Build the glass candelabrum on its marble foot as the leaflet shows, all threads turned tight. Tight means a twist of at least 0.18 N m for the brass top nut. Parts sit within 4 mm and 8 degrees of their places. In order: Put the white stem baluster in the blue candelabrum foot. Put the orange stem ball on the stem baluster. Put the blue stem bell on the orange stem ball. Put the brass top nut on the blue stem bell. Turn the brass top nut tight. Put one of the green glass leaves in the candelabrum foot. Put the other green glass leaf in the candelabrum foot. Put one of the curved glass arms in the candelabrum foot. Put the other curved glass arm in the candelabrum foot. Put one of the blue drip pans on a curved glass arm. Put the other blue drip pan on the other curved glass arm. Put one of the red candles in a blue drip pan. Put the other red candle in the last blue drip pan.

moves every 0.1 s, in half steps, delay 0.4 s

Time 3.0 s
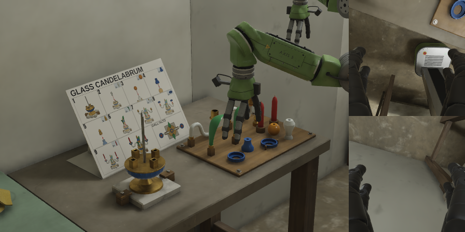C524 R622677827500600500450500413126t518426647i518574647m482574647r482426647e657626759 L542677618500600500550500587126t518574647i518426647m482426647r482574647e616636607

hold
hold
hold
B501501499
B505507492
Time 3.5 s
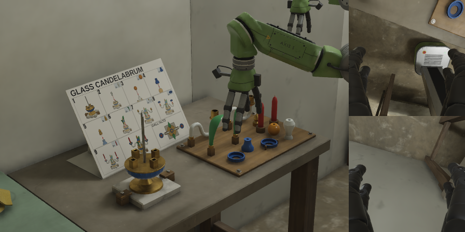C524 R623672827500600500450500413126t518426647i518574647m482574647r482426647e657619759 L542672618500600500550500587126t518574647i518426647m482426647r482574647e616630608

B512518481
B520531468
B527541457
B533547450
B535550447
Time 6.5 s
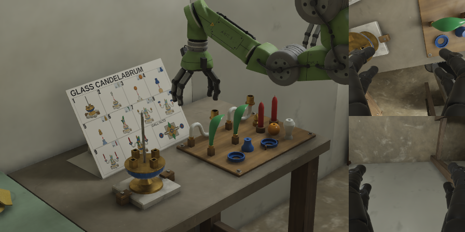C524 R641679807500600501426500433126t518426647i518574647m482574647r482426647e652637735 L513670660493600497592507539100t518559647i518443647m482443647r482557647e572632615

R508504461 L536500525498522501500t500491500i500512500m500512500r500488500
R510504456 L547498530496526501500t500491500i500505500m500505500r500495500
R517508433500502500500 L576500548493542505500t500491500i500505500m500505500r500495500
R522512410 L605506565489558506500t500491500
R520510406498502501500 L622510570485564505500t500497500i500508499m500508499r500492499
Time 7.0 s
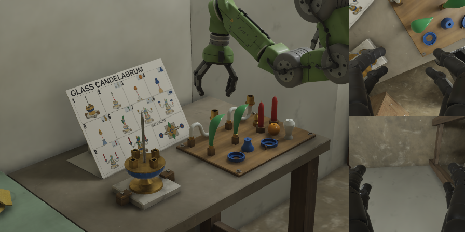C524 R644681795500600500425500434126t518426647i518574647m482574647r482426647e654647724 L526670671488599495598512512073t518548647i518460647m482460647r482540647e578635616

R517508414498502501500 L625514569483566506500t500486497i500523494m500523494r500477494e524506538
R512508430 L624520565482566504500t500497499i500502499m500502499r500498499
R509508446 L625526562482564502500i500492501m500492501r500508501
R507506464 L626534558482562502500
R505502477 L623542550482560502500t500502501
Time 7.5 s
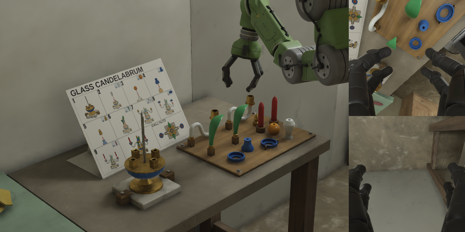C524 R649684775500600501424500435126t518426647i518574647m482574647r482426647e657649706 L550672686480598491593516467051t518536647i518470646m482470646r482530646e583635620

R502500489498502501500 L614556543482554502500
L601568535484548501500
L576576524487536500500
L551578514493524498500
L525574506497512497500
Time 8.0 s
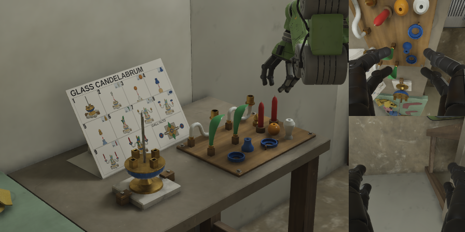C524 R651685765500600500424500435126t518426647i518574647m482574647r482426647e659651693 L582681701470595487559508420051t518534646i518467646m482467646r482533646e592636632

L508562499
L501544497
L499528498
hold
L499502498
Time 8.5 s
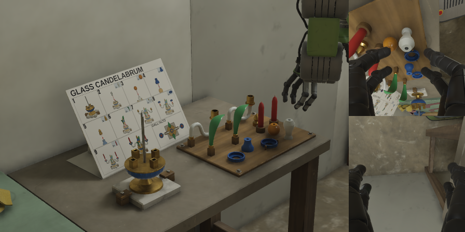C524 R651685765500600500423500436126t518426647i518574647m482574647r482426647e659650693 L598700707467593485538499408052t518534647i518466646m482466646r482534646e599643641

hold
hold
hold
hold
R500498494 L498498494
R500496494
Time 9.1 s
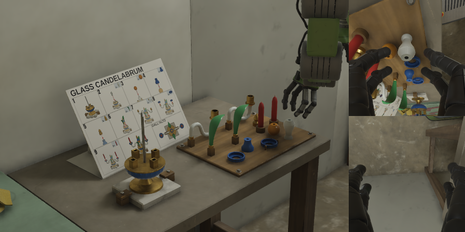C524 R651685765500600500423500436126t518426647i518574647m482574647r482426647e659650693 L598705707467593486538500408052t518534647i518466646m482466646r482534646e599646640

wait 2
L499496498
L499486498
L501474497
L501466496
R499498496 L499470496501502502500
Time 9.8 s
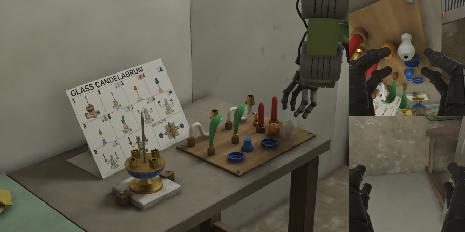C524 R651685764500600500423500436126t518426647i518574647m482574647r482426647e659650693 L597705706467593486538500408052t518534647i518466646m482466646r482534646e599646640

L497502499
L497540499
L499564498
L499568498
L499560496
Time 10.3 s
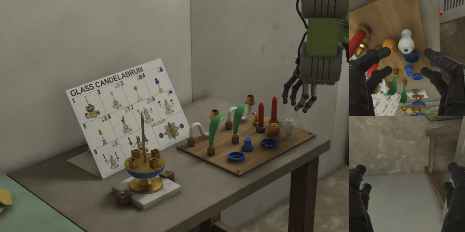C524 R651685764500600500423500436126t518426647i518574647m482574647r482426647e659650693 L597699706467593487538500407052t518534647i518466646m482466646r482534646e599644640

L499548496
L499534496
L501520497
L501508497
hold
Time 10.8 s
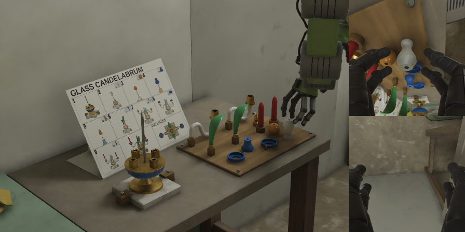C524 R651685764500600500423500436126t518426647i518574647m482574647r482426647e659650693 L597713706466593486538500407052t518534647i518466646m482466646r482534646e599648640

L499500498
hold
Lm500509500r500491500
Lm500510501r500490501
Lm500510501r500490501
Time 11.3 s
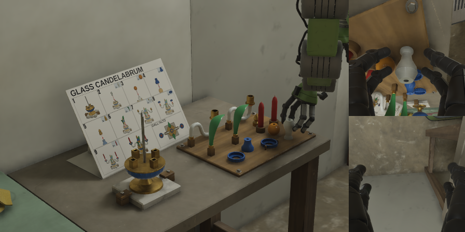C524 R651685764500600500423500436126t518426647i518574647m482574647r482426647e659650693 L597719706466593487538500407052t518534647i518466646m482466646r482534646e599650640

Lm500510500r500490500
Lm500511500r500489500
Lm500512499r500488499
Lm500513498r500487498
hold
hold
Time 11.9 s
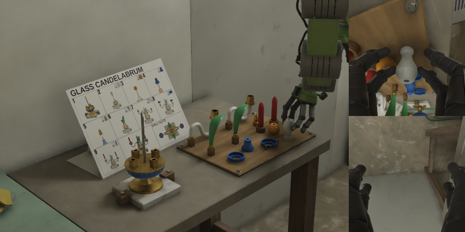C524 R651685764500600500423500436126t518426647i518574647m482574647r482426647e659650693 L597719706466593487538500407052t518534647i518466646m482475648r482525648e599650640

hold
L501484497
L501466497
L499444498
L497432497
L485436488500504500500
L471446478500508500500
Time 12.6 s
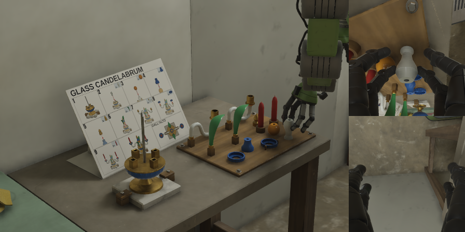C524 R651685764500600500423500436126t518426647i518574647m482574647r482426647e659650693 L597718706467593487538500407052t518534647i518466646m482476649r482524649e599649640

L449450463498512501500e479508459
L430448452498516501500
L419450443498518501500
L413450439499520503500
L410452436499520503500
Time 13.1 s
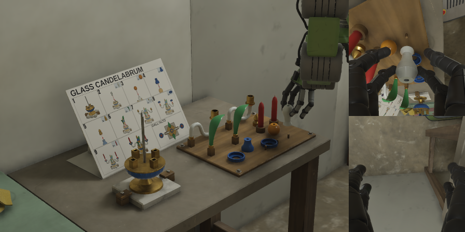C524 R651685764500600499423499436126t518426647i518574647m482574647r482426647e659650693 L594703704467594488535501406052t518534647i518466646m482476649r482524649e598647636

L410454436499522503500
L411456438499522503500
L408458437499522503500
L408458437499520503500
L407458435499520503500
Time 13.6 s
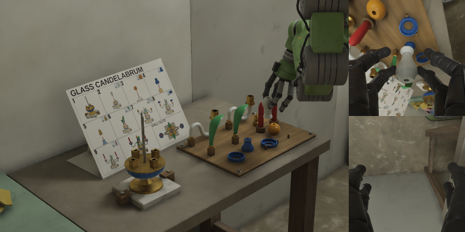C524 R650685764500600499423499436126t518426647i518574647m482574647r482426647e659650693 L574690690465594494518501402052t518534647i518466646m482476649r482524649e591649619

L407458435499522503500
L407460435499522503500
L407460435499522503500
L407460435499522503500
L408460437499522503500
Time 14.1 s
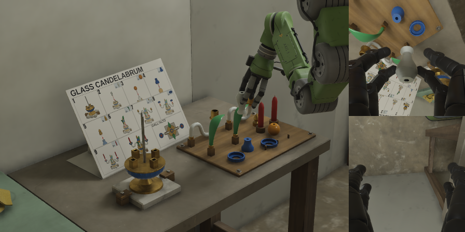C524 R650685764500600499423499436126t518426647i518574647m482574647r482426647e659650693 L550679675465594502499501400052t518534647i518466646m482476649r482524649e589651605

L408462437499522503500
L406462435499522503500
L407462433499522503500e462486518
L407464433499522503500e455478516
L405464434499522503500
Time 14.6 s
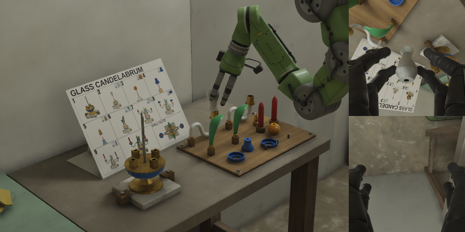C524 R650685764500600500423500436126t518426647i518574647m482574647r482426647e659650693 L527669658466594509478501402052t518534647i518466646m482476649r482524649e589652603

L405466434499522503500
L407468433499522503500
L410470436501520502500
L416474440501518502500
L429480448499516503500
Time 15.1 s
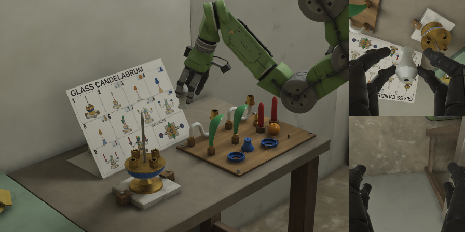C524 R650685764500600500423500436126t518426647i518574647m482574647r482426647e659650693 L502660642468594516458501409052t518534647i518466646m482476649r482524649e578648607

L443488458499514503500
L463496473499510503500
L480500484
L493502492
L499498496501500502500
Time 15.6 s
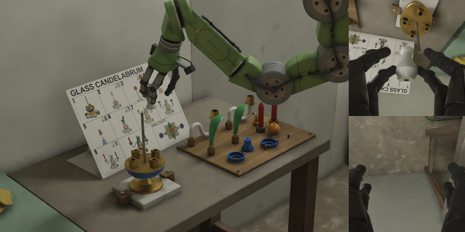C524 R650685764500600500423500436126t518426647i518574647m482574647r482426647e659650693 L480654627472594521442501418052t518534647i518466646m482476649r482524649e560641605

hold
hold
hold
hold
L504500501
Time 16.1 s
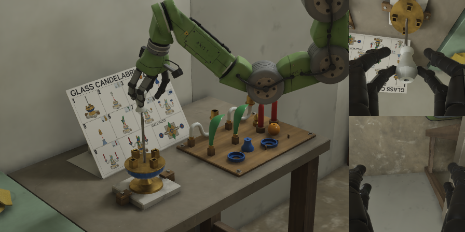C524 R650685764500600500423500436126t518426647i518574647m482574647r482426647e659650693 L474654623472593522439500421052t518534647i518466646m482476649r482524649e555640604

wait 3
L504498499
L506500498
L506504498
L504508499
L502508499
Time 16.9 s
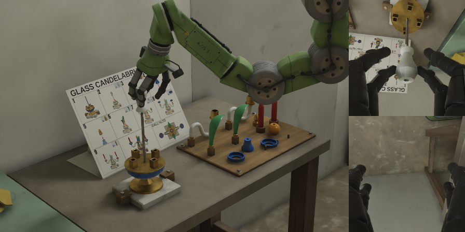C524 R650685764500600500423500436126t518426647i518574647m482574647r482426647e659650693 L475655623472593522439500421052t518534647i518466646m482476649r482524649e555640604

L502508499
L502510499
L502510499
hold
L501500497
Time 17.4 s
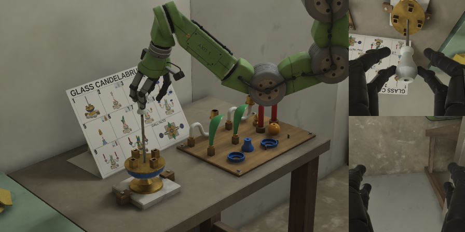C524 R650685764500600500423500436126t518426647i518574647m482574647r482426647e659650693 L475656623472593522439501421052t518534647i518466646m482476649r482524649e556642604

hold
hold
L502512499
L502530499
L502552499
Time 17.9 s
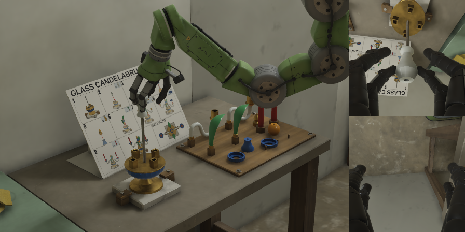C524 R650685764500600500423500436126t518426647i518574647m482574647r482426647e659650693 L475659623472593522439500421052t518534647i518466646m482476649r482524649e556643604

L503568497
L503580497
L502582499
L502584499501498502500
L504582499
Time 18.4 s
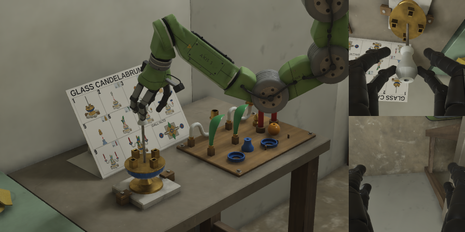C524 R650685764500600500423500436126t518426647i518574647m482574647r482426647e659650693 L475667623472593522439501421052t518534647i518466646m482476649r482524649e558646604

L504570499501500502500
L502556499
L502538499
L502522499
L504510499
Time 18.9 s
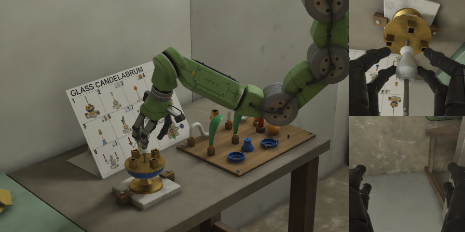C524 R650685764500600500423500436126t518426647i518574647m482574647r482426647e659650693 L475690623472593523439501421052t518534647i518466646m482476649r482524649e566657603

hold
hold
hold
Lm500506499r500494499
Lm500500501r500499500
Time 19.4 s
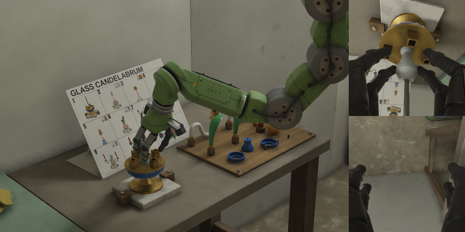C524 R650685764500600500423500436126t518426647i518574647m482574647r482426647e659650693 L475697623472593523439500421052t518534647i518466646m482476649r482524649e567658603

Lt500501500i500499500m500499500r500501500
Lt500502500i500498500m500499499r500501499
Lt500503500i500497500m500498499r500502499
Lt500503500i500497500m500498499r500502499
Lt500501500i500499500m500498500r500502500
Lt500498500i500502500m500498500r500502500
Lt500496500i500503500m500496499r500504499
Lt500496500i500504500m500494498r500506498
Lm500496498r500504498
Lr500502499
Lt500499500
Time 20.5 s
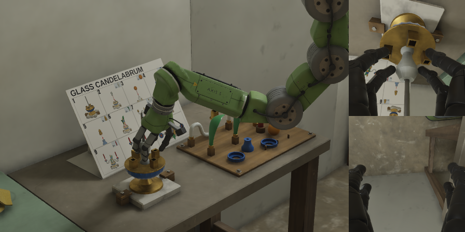C524 R650685764500600500423500436126t518426647i518574647m482574647r482426647e659650693 L475696623471593523439500421055t518536647i518464646m482472649r482528649e567658603

L505492496t500503500i500497500m500496500r500503500
L511478490
L519464483
L526454478m500499500
L533456486
L539468501499500498500
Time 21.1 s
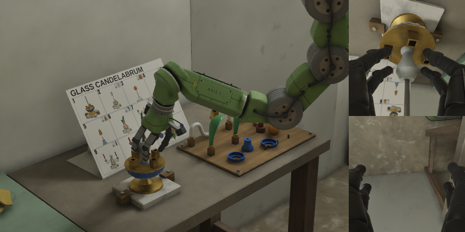C524 R650685764500600500423500436126t518426647i518574647m482574647r482426647e659650693 L476696623471593523439500421050t518533647i518467646m482467647r482533647e568658603

L550484523499498496500
L566494543499498496500
L579502557498498494500
L585508568498498494500
L588512571498498494500
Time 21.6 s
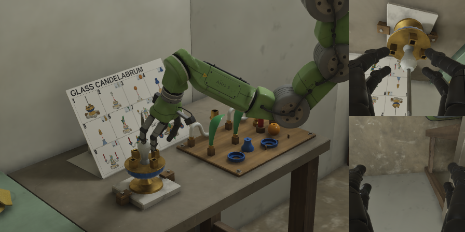C524 R650685764500600500423500436126t518426647i518574647m482574647r482426647e659650693 L483686620471593522439500421055t518536647i518465646m482464647r482535647e572657602

L589514573498498494500
L587516574498498494500
L585518574498498494500
L585518574498498494500
L585518574498498494500
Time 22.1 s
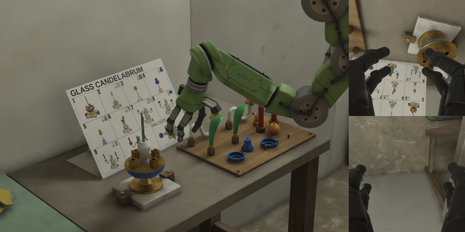C524 R650685764500600500423500436126t518426647i518574647m482574647r482426647e659650693 L503687636474595519441500419055t518536647i518465646m482464647r482535647e587657602

L588520575500498494500
L586522576500498494500
L585522574497498492500
L586522576498498494500
L586522576500498494500
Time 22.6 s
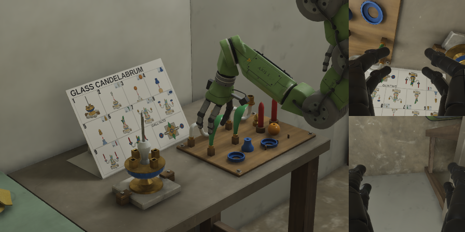C524 R650685764500600500423500436126t518426647i518574647m482574647r482426647e659650693 L525692655477596515443500418055t518536647i518465646m482464647r482535647e594657598

L583524575500496494500
L584524577497496492500
L584524577
L583526575500498494500
L583528575500498494500
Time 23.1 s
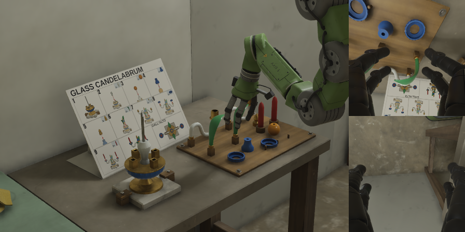C524 R650685764500600500423500436126t518426647i518574647m482574647r482426647e659650693 L547697675480597512445500416055t518536647i518465646m482464647r482535647e590656600

L581528574497498492500
L577530569498498494500
L567530559500498494500
L553526549501498496500
L537522534
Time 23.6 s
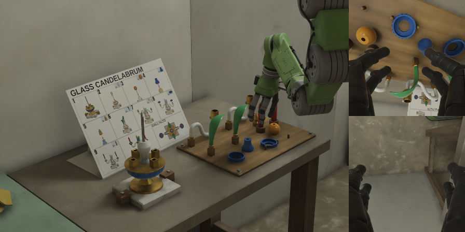C524 R650685764500600500423500436126t518426647i518574647m482574647r482426647e659650693 L571705697484598509448500414055t518536647i518465646m482464647r482535647e588654618

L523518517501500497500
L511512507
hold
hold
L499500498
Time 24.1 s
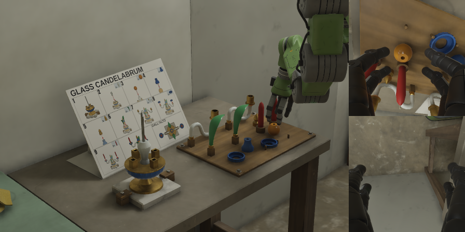C524 R651685764500600500423500436126t518426647i518574647m482574647r482426647e659650693 L585712710487599507450499414055t518536647i518465646m482464647r482535647e591653629

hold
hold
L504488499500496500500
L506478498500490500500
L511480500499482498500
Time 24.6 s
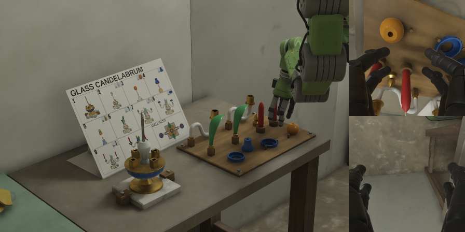C524 R650685764500600500423500436126t518426647i518574647m482574647r482426647e659650693 L586714711488599507450500414055t518536647i518465646m482464647r482535647e591653629

L515488501499476498500
L520494502499468498500
L522500503499464498500
L524506502499462498500
L523510500500462500500
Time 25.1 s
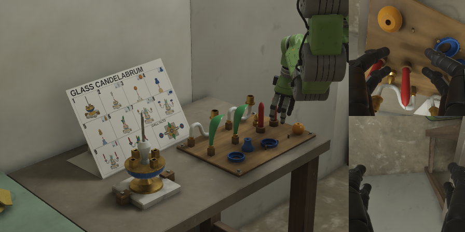C524 R651685764500600500423500436126t518426647i518574647m482574647r482426647e659650693 L587711711488599506458500409055t518536647i518465646m482464647r482535647e591651631

L524514502500462500500
L524518502500462500500
L524520502502462499500
L523524500500462500500
L522524503500464500500
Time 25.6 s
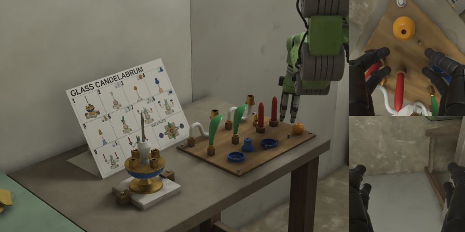C524 R651685764500600500423500436126t518426647i518574647m482574647r482426647e659650693 L593712712487599501490500401055t518536647i518465646m482464647r482535647e593649635

L520526502500466500500
L517528500500472500500
L513528500503478501500
L508524499503486501500
L503520497
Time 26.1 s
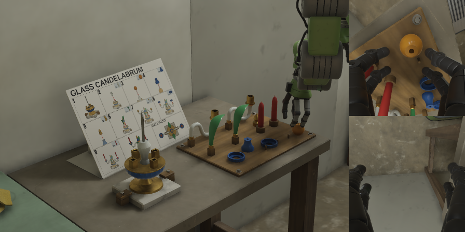C524 R651685764500600500423500436126t518426647i518574647m482574647r482426647e659650693 L599718713487599497521499402055t518536647i518465646m482464647r482535647e595648639

L502510499
hold
L499498498500500500500
L499498496
L501496496
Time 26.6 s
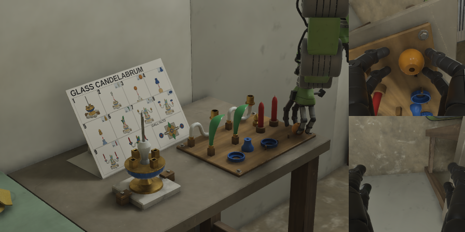C524 R651685764500600500423500436126t518426647i518574647m482574647r482426647e659650693 L602725714487599495538500407055t518536647i518465646m482464647r482535647e597648642

L501484496
L503470497500504500500
L508466497502512499500
L513472495500518500500
L516486492500522500500
L519500493500524500500
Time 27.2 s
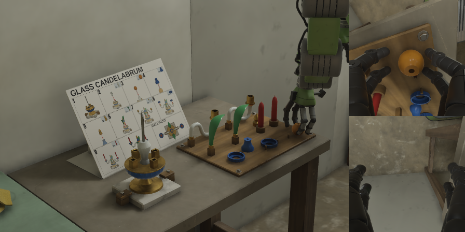C524 R651685764500600500423500436126t518426647i518574647m482574647r482426647e659650693 L602724714487599494538500407055t518536647i518465646m482464647r482535647e597648642

L514518493500524500500
L511526496500518500500e504516499
L507528495500510500500
L505522496
L501510496500502500500
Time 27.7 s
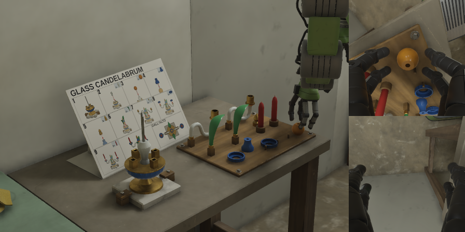C524 R651685764500600500423500436126t518426647i518574647m482574647r482426647e659650693 L605719713487599497522500403055t518536647i518465646m482464647r482535647e598648640

hold
L499500498
L499500498
Lm500510500r500491500
Lm500512500r500488500
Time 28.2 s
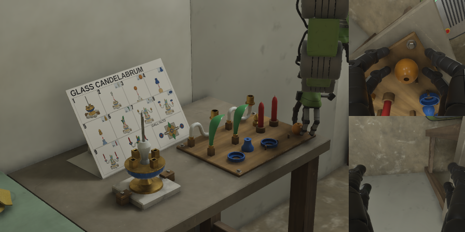C524 R651685764500600500423500436126t518426647i518574647m482574647r482426647e659650693 L607725713486599498513500401055t518536647i518465646m482464647r482535647e598650640

Lm500512500r500488500
Lm500509500r500491500
Lm500513499r500487499
Lm500513498r500487498
hold
